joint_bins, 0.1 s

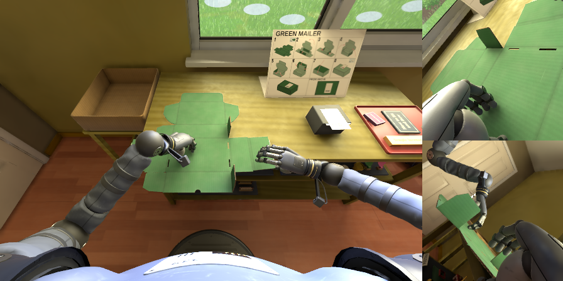R joints 17 66 -57 97 -1 46 32, 423 -197 26, 41 66 -62, 4 67 74, 51, tips 15 13 125, 21 79 125, 4 79 125, -12 80 122, -27 82 109. L joints 16 27 -33 119 26 -77 11, 459 96 18, 1 0 -100, -84 55 -1, 48, tips 15 -15 124, 21 -77 126, 4 -81 126, -12 -80 122, -28 -82 109. Torso joints 605. Base. Head 0 54. Camera 121 -1 587, 58 0 -81, 0 -100 0

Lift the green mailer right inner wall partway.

130 133 130 138 129 122 132 134 128 128 128 128 128 128 128 128 128 128 128 128 128 128 128 128 128 128 128 128 128 128 89 128 128 128 128 128 128 128 128 128 128 128 128 128 128 128 128 128 128 128 128 128
